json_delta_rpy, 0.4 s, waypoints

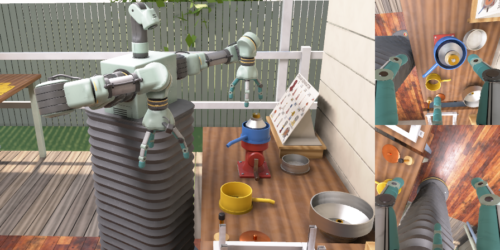R 340 -326 350, 0 0 -100, -90 -44 0, 142, tips 0 -81 147, 70 41 147, -70 41 147. L 345 309 355, 0 0 -100, 57 82 0, 132, tips 0 74 147, 64 -37 147, -64 -37 147. Base. Camera 986 -1193 861, -50 79 -36, 85 53 -1

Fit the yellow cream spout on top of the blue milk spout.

{"right": {"position": {"x": 0.6, "y": -1.3, "z": -0.7}, "index": {"index_x": -0.1, "index_y": 0.0, "index_z": 0.1}, "middle": {"middle_x": 0.0, "middle_y": -0.1, "middle_z": 0.1}}, "left": {"position": {"x": 51.7, "y": -150.9, "z": -19.4}, "rotation": {"roll": 0.1, "pitch": -0.1, "yaw": -27.0}, "grip": 1.00, "thumb": {"thumb_x": 0.0, "thumb_y": 6.0, "thumb_z": 0.0}, "index": {"index_x": 6.3, "index_y": -3.9, "index_z": -0.3}, "middle": {"middle_x": -6.8, "middle_y": -3.3, "middle_z": -0.3}}}
